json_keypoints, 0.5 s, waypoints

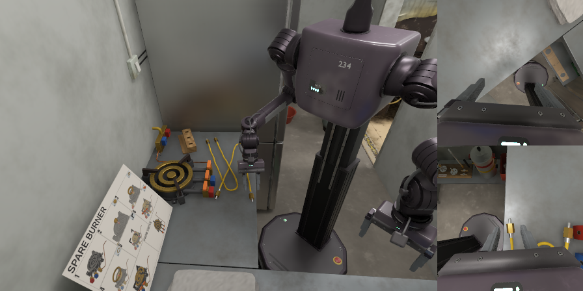R 290 -164 62, 28 35 -89, 77 -63 0, 44. L 348 348 298, 0 0 -100, 0 -100 0, 110. Base. Camera 861 353 915, -48 -62 -62, -76 65 -5
{"right": {"points": [255.6, -206.0, 169.5, 264.8, -143.3, 62.6, 314.6, -184.0, 62.4]}, "left": {"points": [348.4, 348.1, 418.0, 348.2, 283.0, 298.1, 348.1, 413.0, 297.9]}, "base": [0.0, 0.0, 0.000]}

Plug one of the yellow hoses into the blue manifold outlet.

{"right": {"points": [255.1, -205.2, 123.4, 264.4, -142.9, 16.3, 314.6, -183.2, 16.6]}, "left": {"points": [348.4, 348.1, 417.9, 348.3, 283.0, 298.0, 348.2, 413.0, 297.9]}, "base": [0.0, 0.1, 0.000]}
